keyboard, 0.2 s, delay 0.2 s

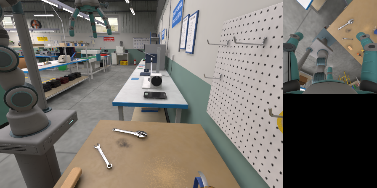R -257 -60 772, 6 100 -1, 19 -2 -98, 183, tips 0 -101 179, 88 51 180, -88 51 180. Camera 467, 0 34 94, 100 -1 0

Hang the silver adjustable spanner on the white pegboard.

> d17 f39 s11 k1 q14 l1 x34 thumb 0 4 1 index -8 -5 1 middle 8 -5 1
